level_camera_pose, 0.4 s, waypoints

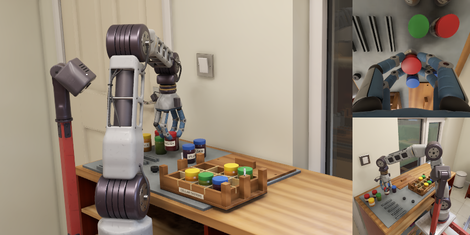R -43 503 1965, 0 100 0, 73 -1 69, 24, tips 19 -20 146, 18 20 146, -18 21 146, -18 -20 146. Base. Camera 601, -1 22 98, 100 5 0
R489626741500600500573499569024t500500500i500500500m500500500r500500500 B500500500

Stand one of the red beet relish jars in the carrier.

R491613723500600500573500569008t499513495i500479492m500481493r500520492
